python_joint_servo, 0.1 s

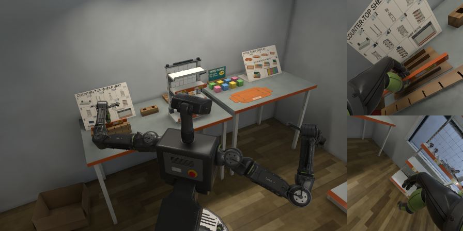R joints 143 113 -97 114 68 -99 21, 289 -580 938, 7 -5 -100, 86 -50 8, 42, tips 15 18 124, 24 75 125, 6 75 125, -10 40 66, -21 39 59. L joints 119 102 -100 75 69 -73 17, 317 738 847, -3 -4 -100, -71 -71 5, 5, tips 15 -37 125, 24 -57 125, 6 -57 125, -10 -42 56, -22 -41 51. Torso joints 239. Base. Camera -837 -321 1798, 77 35 -53, 37 -93 -7
right.servo_j([2.488, 1.975, -1.684, 1.995, 1.180, -1.728, 0.373])
right.gripper.move(0.042)
right.move_thumb(0.015, 0.018, 0.124)
right.move_index(0.024, 0.075, 0.125)
right.move_middle(0.006, 0.075, 0.125)
right.move_ring(-0.010, 0.040, 0.066)
right.move_little(-0.021, 0.039, 0.059)
left.servo_j([2.077, 1.785, -1.751, 1.317, 1.212, -1.279, 0.305])
left.gripper.move(0.005)
left.move_thumb(0.015, -0.037, 0.125)
left.move_index(0.024, -0.057, 0.125)
left.move_middle(0.006, -0.057, 0.125)
left.move_ring(-0.010, -0.042, 0.056)
left.move_little(-0.022, -0.041, 0.051)
torso.move(0.239)
base.move(0.000, 0.000, 0.000)

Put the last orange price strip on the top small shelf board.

right.servo_j([2.487, 1.975, -1.684, 1.995, 1.180, -1.728, 0.373])
right.move_middle(0.006, 0.076, 0.125)
right.move_little(-0.021, 0.040, 0.059)
left.servo_j([2.086, 1.786, -1.757, 1.319, 1.209, -1.282, 0.306])
left.gripper.move(0.000)
left.move_thumb(0.016, -0.049, 0.121)
left.move_index(0.023, -0.052, 0.124)
left.move_middle(0.005, -0.052, 0.123)
left.move_ring(-0.011, -0.042, 0.056)
left.move_little(-0.021, -0.041, 0.051)
torso.move(0.241)
